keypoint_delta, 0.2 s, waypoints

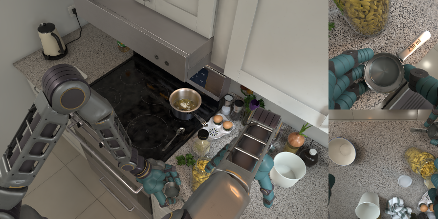R 267 987 476, 0 100 0, -73 0 68, 202, tips 0 -119 232, 37 116 235, 0 116 235, -37 116 235. L 17 1305 583, 50 87 1, 3 -1 -100, 69, tips 0 51 231, 37 -31 235, 0 -46 234, -37 -35 234. Camera 1359, -1 77 64, 100 1 0

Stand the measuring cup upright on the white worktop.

R499500500 L499515500500499515501499486t500476494i500514495m500514497r500510497
